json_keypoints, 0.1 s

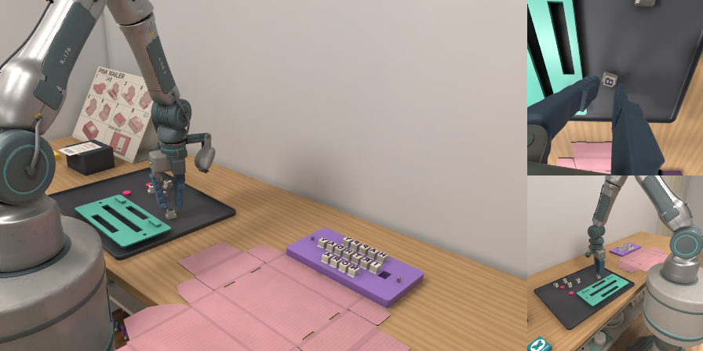R 438 193 808, -1 0 -100, 99 -14 -1, 26. Base. Camera -66 -869 1371, 55 74 -38, 81 -59 2
{"arm": {"points": [438.9, 193.3, 928.0, 415.7, 196.5, 808.1, 460.9, 189.9, 807.9]}, "base": [0.0, 0.0, 0.000]}

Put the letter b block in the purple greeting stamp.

{"arm": {"points": [438.7, 193.9, 925.4, 415.5, 197.0, 805.5, 460.7, 190.4, 805.3]}}
